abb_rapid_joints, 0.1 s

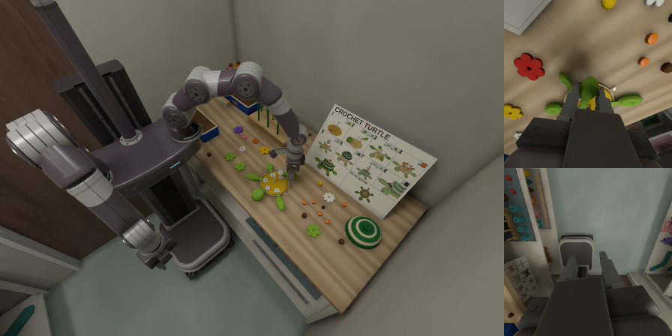R joints -10 15 42 94 0 29 0, 415 -124 122, 1 0 -100, 18 -98 0, 44. L joints 39 45 23 79 8 35 -2, 415 455 59, 2 -9 -100, 69 -72 8, 33. Torso joints 749. Base. Camera 778 -29 876, -49 37 -79, 65 76 -4
T_ROB_R: MoveAbsJ [-10.2,14.6,41.9,93.6,0.1,29.1,0.0], vmax, fine, tool0;
T_ROB_R: g_MoveTo 43.6;
T_ROB_L: MoveAbsJ [39.3,44.9,23.2,78.8,8.2,35.2,-2.1], vmax, fine, tool0;
T_ROB_L: g_MoveTo 32.7;
Set_torso [748.7];
Set_base [0.0,0.0,0.0];

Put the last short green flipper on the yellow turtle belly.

T_ROB_L: MoveAbsJ [38.0,48.6,22.5,75.2,10.4,35.8,-7.1], vmax, fine, tool0;
T_ROB_L: g_MoveTo 0.0;
Set_base [0.0,0.1,0.0];
